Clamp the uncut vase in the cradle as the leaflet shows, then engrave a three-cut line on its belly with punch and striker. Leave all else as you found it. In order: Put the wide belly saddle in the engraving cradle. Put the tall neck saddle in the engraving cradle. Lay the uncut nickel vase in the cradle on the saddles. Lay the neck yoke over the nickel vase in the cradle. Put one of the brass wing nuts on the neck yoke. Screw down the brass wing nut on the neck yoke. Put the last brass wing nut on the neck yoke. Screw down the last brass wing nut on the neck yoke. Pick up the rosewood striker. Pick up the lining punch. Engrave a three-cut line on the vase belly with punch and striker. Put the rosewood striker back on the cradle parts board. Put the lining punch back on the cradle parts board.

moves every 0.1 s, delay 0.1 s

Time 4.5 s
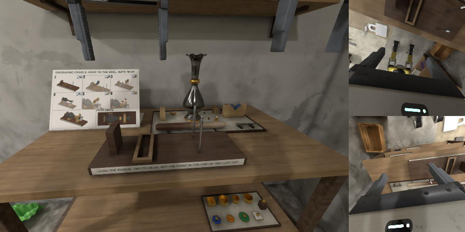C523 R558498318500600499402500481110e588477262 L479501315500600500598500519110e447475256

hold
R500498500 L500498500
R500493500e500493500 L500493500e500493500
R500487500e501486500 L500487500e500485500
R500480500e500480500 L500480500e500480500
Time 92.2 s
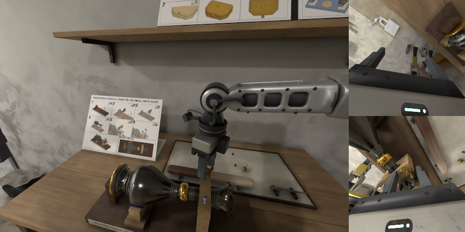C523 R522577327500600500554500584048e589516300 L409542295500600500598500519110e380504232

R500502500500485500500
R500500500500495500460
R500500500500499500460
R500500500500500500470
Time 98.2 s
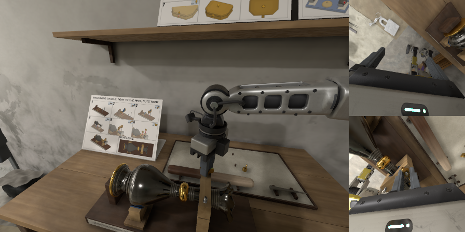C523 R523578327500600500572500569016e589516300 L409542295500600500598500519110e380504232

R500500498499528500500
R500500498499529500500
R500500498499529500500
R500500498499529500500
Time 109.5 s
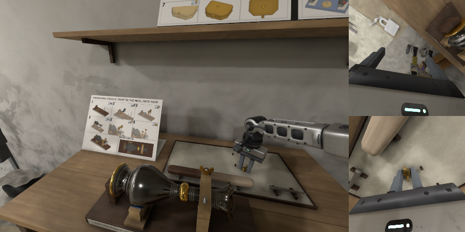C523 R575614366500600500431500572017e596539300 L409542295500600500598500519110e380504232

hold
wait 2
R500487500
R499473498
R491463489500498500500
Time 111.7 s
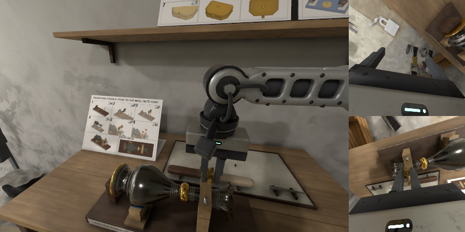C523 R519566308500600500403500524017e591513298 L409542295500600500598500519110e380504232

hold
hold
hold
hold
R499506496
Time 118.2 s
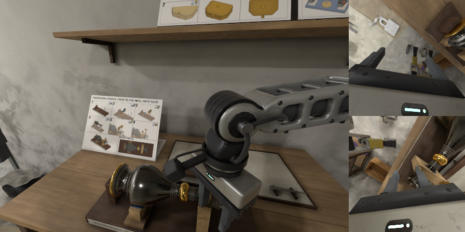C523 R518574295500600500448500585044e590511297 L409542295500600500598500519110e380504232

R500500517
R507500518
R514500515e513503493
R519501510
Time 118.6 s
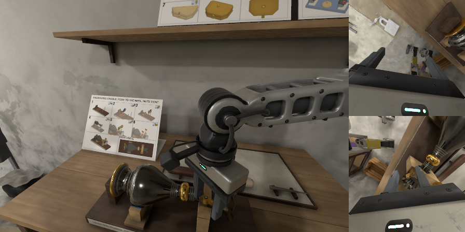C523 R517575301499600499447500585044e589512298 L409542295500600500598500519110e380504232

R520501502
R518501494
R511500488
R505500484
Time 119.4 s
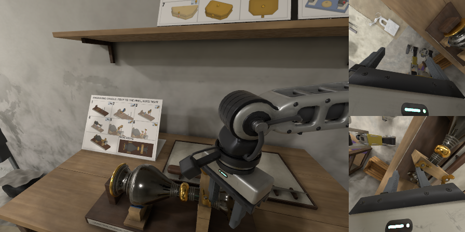C523 R524575296500600500448500585044e596513294 L409542295500600500598500519110e380504232

R482500501
R485500509e485495507
R492500514
R498500517
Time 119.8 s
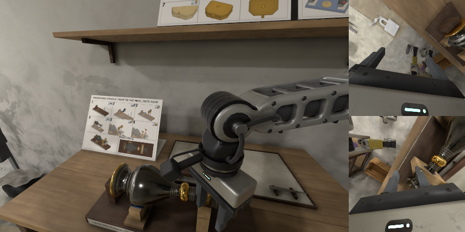C523 R517575296500600499448501585043e588511298 L409542295500600500598500519110e380504232

R506500518
R513500516
R519501510
R521501504
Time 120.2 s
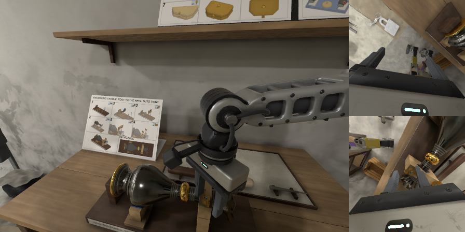C523 R519575302499600499447500585044e591512298 L409542295500600500598500519110e380504232

R517501496
R511500489
R505500484
R499500481
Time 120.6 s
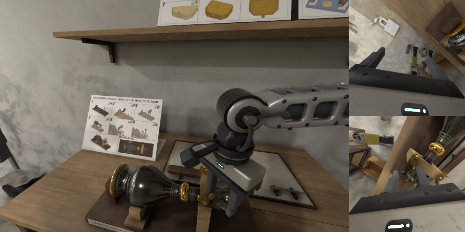C523 R525575301499600500448500585045e597515294 L409542295500600500598500519110e380504232

R491500483e490490503
R484500488e484489507
R481500493
R481500500
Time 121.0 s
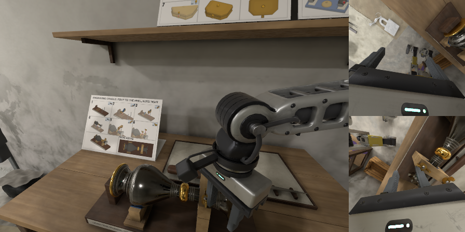C523 R522575295500600500448500585044e594512295 L409542295500600500598500519110e380504232

R485500508
R490500513
R497500516
R503500518
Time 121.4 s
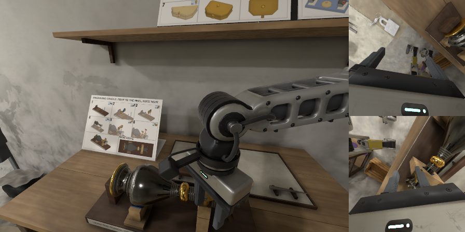C523 R516575297500600499448500585043e588511299 L409542295500600500598500519110e380504232

R505500518
R503501516
R501501509
hold
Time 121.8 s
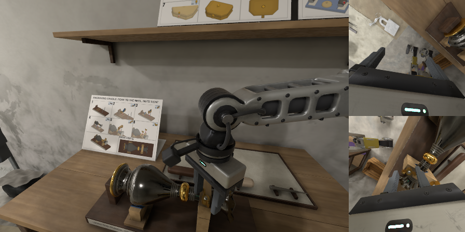C523 R517575304499600499447500585044e589513299 L409542295500600500598500519110e380504232

hold
hold
hold
R500501500500485500504
R500503500500469500500e499504502
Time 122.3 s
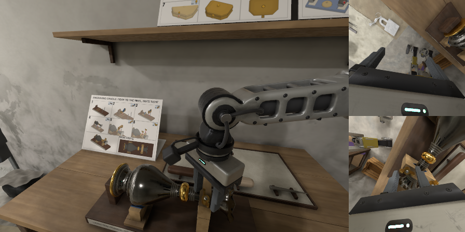C523 R517575305499600500446500584044e589513299 L409542295500600500598500519110e380504232

R500504500501459500500
R500505500501455500500
R500505500500457500500
R500504500500465500500e499505502
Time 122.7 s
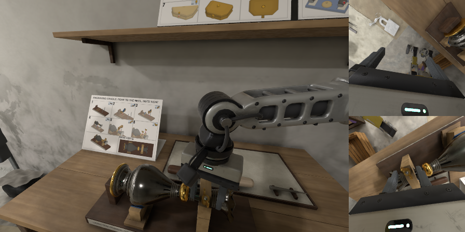C523 R517577305500600500407500538048e589516300 L409542295500600500598500519110e380504232

R500502500500480500500
R500500500500493500460
R500500500500499500460
R500500500500500500460
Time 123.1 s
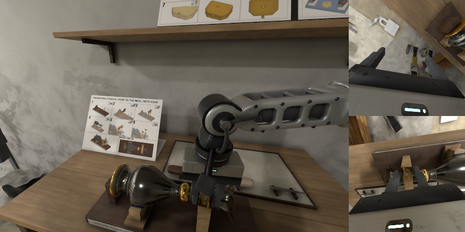C523 R517578305499600500401499513024e589517300 L409542295500600500598500519110e380504232

hold
R500500500500504500500
R500500500500523500500
R500500500500543500500
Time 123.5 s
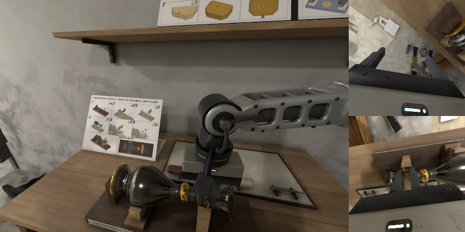C523 R517578305500600500402500519016e589517300 L409542295500600500598500519110e380504232

R500500500500552500500e498491497
R500500500500554500500
R500500500500555500500
R500500500499555500500e499491497
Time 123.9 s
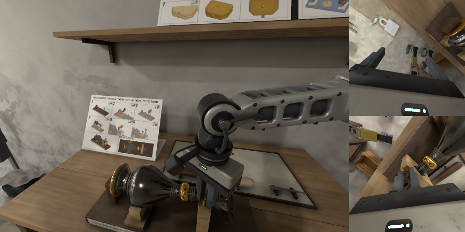C523 R517578305500600500442500581016e589514299 L409542295500600500598500519110e380504232

R500500500499555500500
R500500500500556500500
R500500499500556500500e497490497
R500500499500553500500
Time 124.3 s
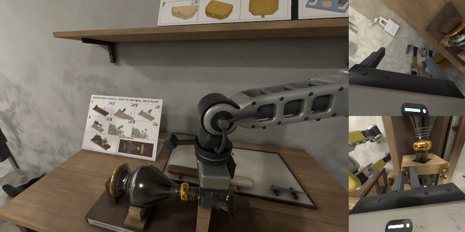C523 R517578305500600500520500598016e588511298 L409542295500600500598500519110e380504232

R500500499500544500500
R500500499500535500500
R500500499500530500500e499493497
R500500499499529500500
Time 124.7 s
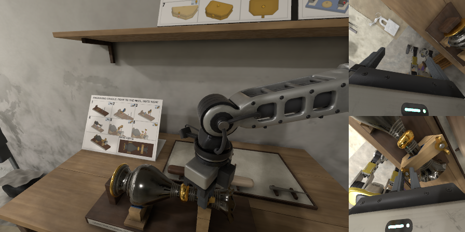C523 R517578305500600500576500566016e587507297 L409542295500600500598500519110e380504232

R500500499499529500500
R500500499500529500500
R500500499500529500500
R500500499500529500500e499491496
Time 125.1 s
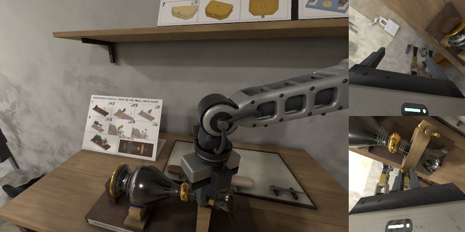C523 R517578305500600500594500534016e587505296 L409542295500600500598500519110e380504232

R500500499499529500500
R500500499499529500500
R500500499500530500500
R500500499500530500500
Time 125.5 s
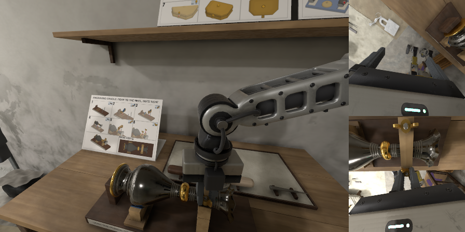C523 R517578305500600500600500492016e586503295 L409542295500600500598500519110e380504232

R500500499500529501500
R500500499500529501500
R500499499499529500500e496491496
R500499499499529500500
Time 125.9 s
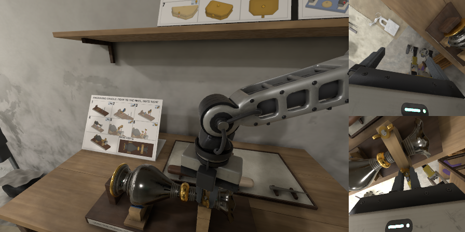C523 R517578305500600500588500452016e585500294 L409542295500600500598500519110e380504232

R500499500500530500500
R500499500500530500500
R500499500499532501500
R500500500500498500500
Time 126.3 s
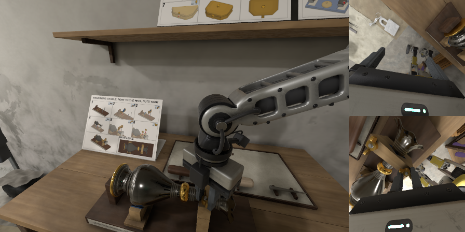C523 R517578305500600500563500422023e583497293 L409542295500600500598500519110e380504232

hold
hold
hold
hold
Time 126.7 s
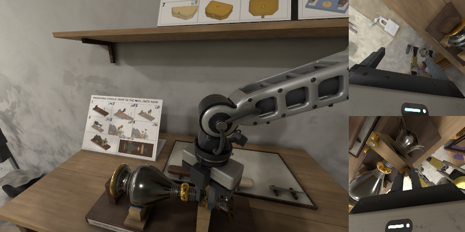C523 R517578305500600500570500429019e584498293 L409542295500600500598500519110e380504232

R500500500500503500525
hold
hold
hold
hold
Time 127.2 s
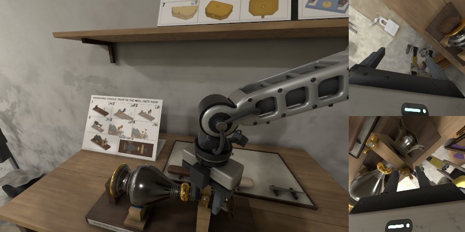C523 R517578305500600500569500428044e584498293 L409542295500600500598500519110e380504232

hold
R500487500
R500473500
R500457500
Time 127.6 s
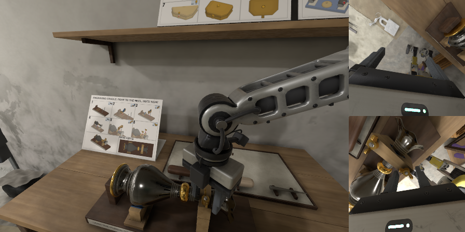C523 R517576304500600500568500427044e584497292 L409542295500600500598500519110e380504232

R500446500e505484482
R500439500e503482481
R500437500
R500437500
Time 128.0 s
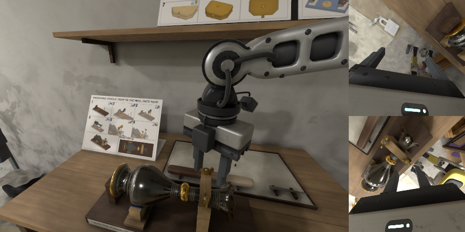C523 R517554305500600500568500427044e586491285 L409542295500600500598500519110e380504232

R500438500
R500442499
R500454499
R500496500e498497497
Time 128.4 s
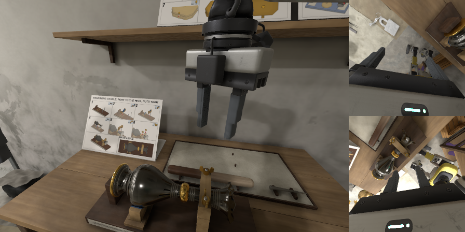C523 R517525304500600500568500427044e583484279 L409542295500600500598500519110e380504232

R500541501
R500563502
R500564501
R500560500
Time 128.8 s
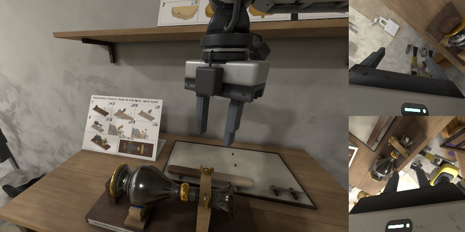C523 R517538305500600500568500427044e585487282 L409542295500600500598500519110e380504232

R500556500e500512513
R500543500
R500529500
R500515500
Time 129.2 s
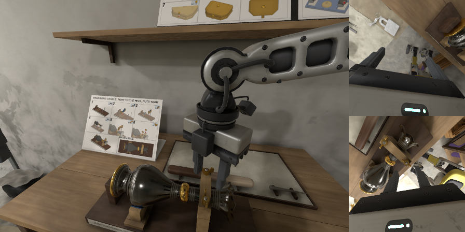C523 R517562304500600500568500427044e586493287 L409542295500600500598500519110e380504232

hold
hold
hold
B500500496
B500500485
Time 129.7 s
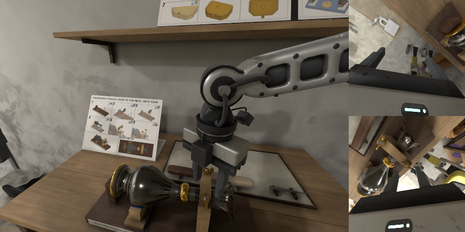C523 R517565305500600500568500427044e585494288 L409542295500600500598500519110e380504232

B500500469
R501500500 L501500501 B500500453
B500500441
R501500500500501500500 L501500501 B500500434
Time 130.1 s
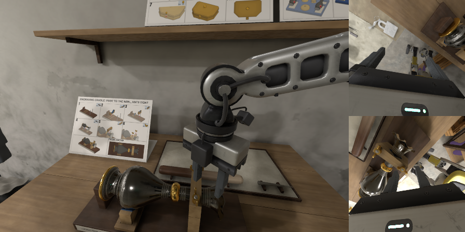C523 R517565305500600500568500427044e586494288 L409542295500600500598500519110e380504232

R501500500 B500500430
B500500431
B500500436
B500500445
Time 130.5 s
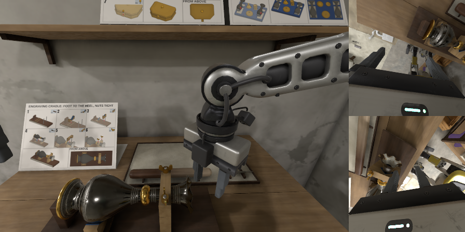C523 R518565304500600500568500426044e586494288 L410542296500600500598500519110e380504232

B500500458
B500500474
R499500500 L499500499
R498500500500499500500
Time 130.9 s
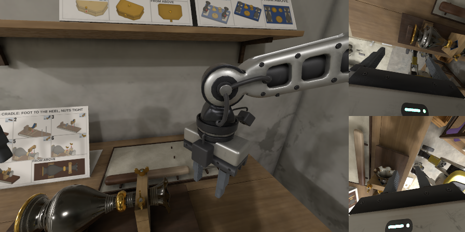C523 R518565304500600500568500426044e586494288 L409542296500600500598500519110e380504232

L499500499
R500500500
hold
hold
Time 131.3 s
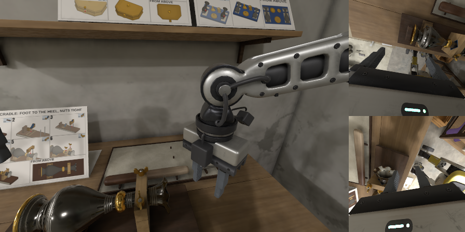C523 R517565305500600500568500427044e586494288 L409542295500600500598500519110e380504232

hold
R503505511501502499500 L507507507499496500500
R508511524502505497486 L515515515497492499460
R512519538504508495500 L524523524494486498460
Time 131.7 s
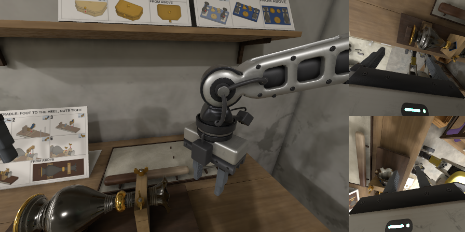C523 R518567308501600501567500426043e586494289 L411544297500600499597500523110e380504233

R515523548506511493500 L530529530492480497460
R518526553507514491500e486515519 L534533533491475496476e524495545
R519526556508516489500e485523524 L536534534490472494500
R519526556507516488500e480526525 L538534535490469492500e521515545
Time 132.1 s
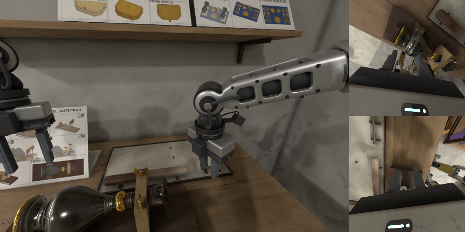C523 R525577328514599508553500415030e581499295 L424557310507599488586500552050e388501249

R519526555507517487500e477529525 L539534536491467491500e518523542
R519526555506517487500e473530523 L539534537492467490500e518524536
R519526554505515488500e471535522 L539533538493466489500e518523531
R519526551504513489500e470536519 L539534539495466487500e516525526
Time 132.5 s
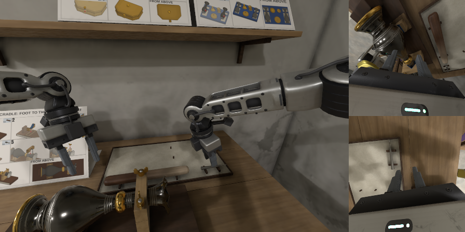C523 R534589354536593510528499404030e569515308 L443573327531594483546501589050e399511271

R517527544503511490500e468534515 L539534540497468487500
R511525528502507494500e478529510 L538533540498469488500
R507522513502503497500e492523506 L537532540499471488500
R504513504e500513503 L535532537500475490500
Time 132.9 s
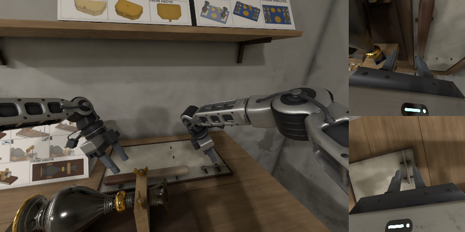C523 R540599367546589507517499401030e560525312 L457586342549587495508501600050e405519278

Re502505501 L530531533501480492500
R499500500500500500500 L521527522502487494500
L511522511502493497500
L504512504
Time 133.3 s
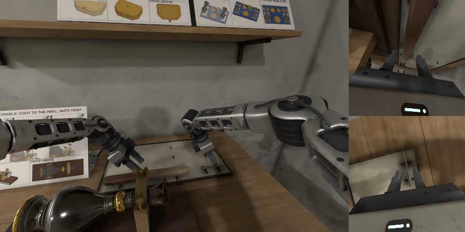C523 R540601367547588507516500401030e560529312 L468598354558581509483501599050e412530284

R500500500
hold
hold
hold
R498507501500500500497 L500507500500499500495
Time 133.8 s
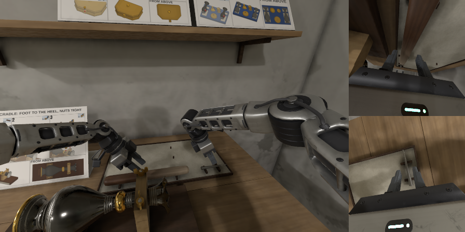C523 R540601367547588508516500401030e560529312 L469600354558581511482500598050e412532285

R496515501 L500515500
R496521501 L501521500
R498521501 L503521501
R500519501 L504519500
